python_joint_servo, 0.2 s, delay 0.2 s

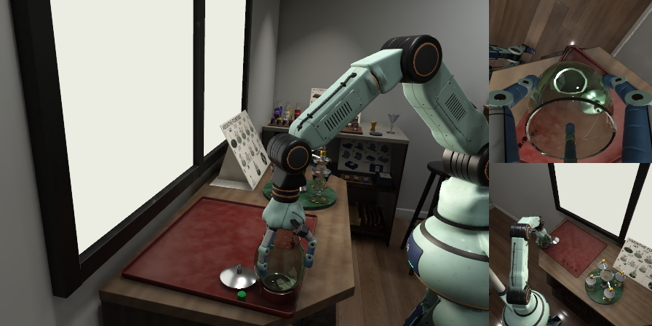R joints -36 38 89 -3 49 34, 446 335 106, -1 1 -100, 100 8 -1, 112, tips 0 -63 148, 55 31 148, -57 32 147. Torso joints 315. Base. Camera 352 1049 562, 25 -92 -31, -96 -27 4
arm.servo_j([-0.635, 0.671, 1.547, -0.049, 0.859, 0.590])
arm.gripper.move(0.112)
arm.move_thumb(0.000, -0.063, 0.148)
arm.move_index(0.055, 0.031, 0.148)
arm.move_middle(-0.057, 0.032, 0.147)
torso.move(0.315)
base.move(0.000, 0.000, 0.000)

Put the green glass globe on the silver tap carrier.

arm.servo_j([-0.612, 0.578, 1.556, -0.043, 0.944, 0.569])
arm.gripper.move(0.097)
arm.move_thumb(0.000, -0.044, 0.148)
arm.move_index(0.027, 0.016, 0.147)
arm.move_middle(-0.027, 0.016, 0.146)
